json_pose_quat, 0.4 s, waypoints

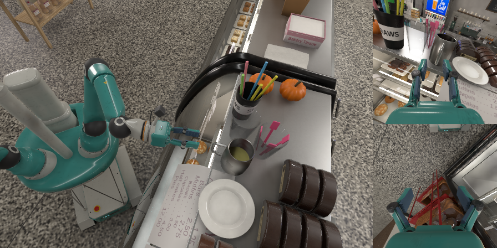R 524 -197 1069, 0 0 -100, 0 100 0, 96. L 460 521 1302, 51 85 -13, 85 -48 22, 36. Camera 729 349 1912, -46 24 -85, 43 90 3
{"right": {"position": [0.524, -0.197, 1.069], "rotation": [0.000, 0.000, -1.000, 0.000], "gripper": 0.096}, "left": {"position": [0.460, 0.521, 1.302], "rotation": [0.259, -0.609, -0.441, -0.606], "gripper": 0.036}}

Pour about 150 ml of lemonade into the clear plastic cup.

{"left": {"position": [0.485, 0.535, 1.306], "rotation": [0.272, -0.645, -0.306, -0.645]}}
